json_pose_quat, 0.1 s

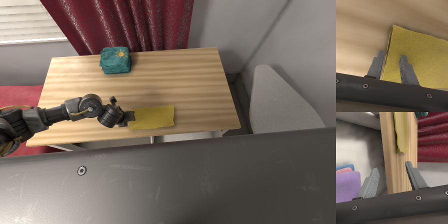R 212 -84 906, 89 22 -41, 38 14 91, 53. L 414 172 882, 31 -15 -94, 0 -99 15, 32. Base. Camera 107 -5 1616, 40 -4 -91, -9 -100 0
{"right": {"position": [0.212, -0.084, 0.906], "rotation": [0.344, 0.501, 0.672, 0.422], "gripper": 0.053}, "left": {"position": [0.414, 0.172, 0.882], "rotation": [0.076, 0.985, 0.013, 0.156], "gripper": 0.032}, "base": [0.000, 0.000, 0.000]}

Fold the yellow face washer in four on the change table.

{"right": {"position": [0.213, -0.084, 0.906], "rotation": [0.344, 0.502, 0.671, 0.423]}, "left": {"position": [0.414, 0.171, 0.881], "rotation": [0.076, 0.985, 0.013, 0.155]}}
